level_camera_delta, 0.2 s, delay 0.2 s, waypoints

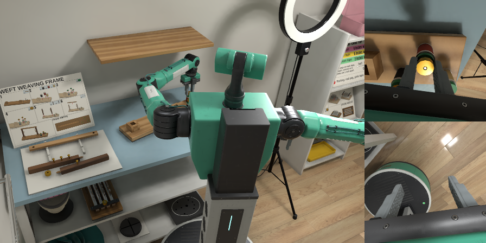R 581 1145 1413, 0 100 0, 100 0 -9, 76. L 98 1051 1780, 0 100 0, 85 0 53, 27. Base. Camera 1151, 3 58 81, 100 -5 0

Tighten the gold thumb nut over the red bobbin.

R499500500500501500500 L499500500500589500473 B500499500
